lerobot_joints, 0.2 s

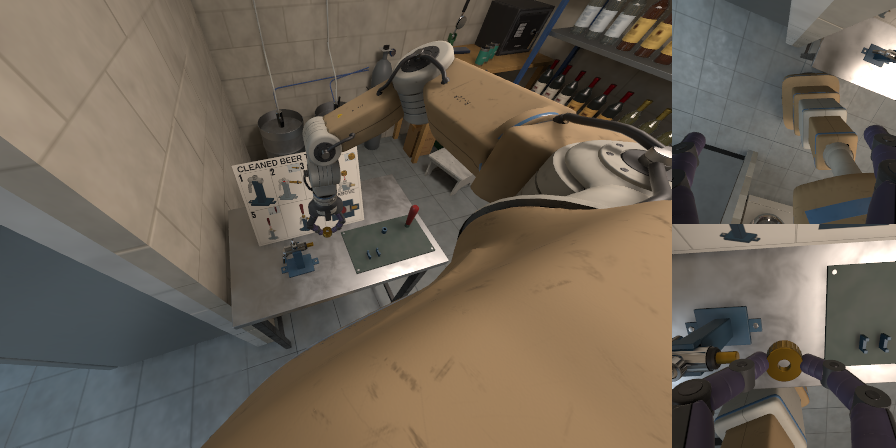R joints 88 33 -118 95 -62 -4 -90, 381 -276 166, 0 0 -100, -48 -88 0, 22, tips 0 -20 145, 0 19 146. L joints 160 3 -146 79 -73 75 -130, 372 221 614, 0 0 -100, 0 -100 0, 126, tips 0 75 146, 0 -74 147. Torso joints 726. Base. Head -40 54. Camera 71 -49 736, 44 -38 -81, -65 -76 0
{"right_j1.pos": 88.3, "right_j2.pos": 33.0, "right_j3.pos": -117.7, "right_j4.pos": 94.9, "right_j5.pos": -61.6, "right_j6.pos": -4.0, "right_j7.pos": -90.1, "right_grip.pos": 18, "right_thumb_x.pos": 0.0, "right_thumb_y.pos": -19.6, "right_thumb_z.pos": 145.3, "right_index_x.pos": 0.0, "right_index_y.pos": 19.4, "right_index_z.pos": 145.8, "left_j1.pos": 159.6, "left_j2.pos": 3.2, "left_j3.pos": -145.8, "left_j4.pos": 78.9, "left_j5.pos": -72.7, "left_j6.pos": 75.4, "left_j7.pos": -130.4, "left_grip.pos": 100, "left_thumb_x.pos": 0.0, "left_thumb_y.pos": 74.5, "left_thumb_z.pos": 146.0, "left_index_x.pos": 0.0, "left_index_y.pos": -74.0, "left_index_z.pos": 146.5, "t1.pos": 726.3, "forward.pos": 0.0, "left.pos": 0.0, "turn_left.pos": 0.0, "pan.pos": -40.2, "tilt.pos": 54.3}

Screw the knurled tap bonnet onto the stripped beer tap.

{"right_j1.pos": 93.1, "right_j2.pos": 26.5, "right_j3.pos": -117.6, "right_j4.pos": 94.2, "right_j5.pos": -63.7, "right_j6.pos": 0.7, "right_j7.pos": -92.9, "right_grip.pos": 6, "right_thumb_x.pos": 0.0, "right_thumb_y.pos": 4.3, "right_thumb_z.pos": 134.3, "right_index_x.pos": 0.0, "right_index_y.pos": -15.5, "right_index_z.pos": 127.8, "left_j1.pos": 159.6, "left_j2.pos": 3.3, "left_j3.pos": -145.6, "left_j4.pos": 79.0, "left_j5.pos": -72.8, "left_j6.pos": 75.3, "left_j7.pos": -130.4, "left_grip.pos": 100, "left_thumb_x.pos": 0.0, "left_thumb_y.pos": 74.5, "left_thumb_z.pos": 146.0, "left_index_x.pos": 0.0, "left_index_y.pos": -74.0, "left_index_z.pos": 146.5, "t1.pos": 726.6, "forward.pos": 0.1, "left.pos": 0.1, "turn_left.pos": 0.0, "pan.pos": -40.2, "tilt.pos": 54.3}
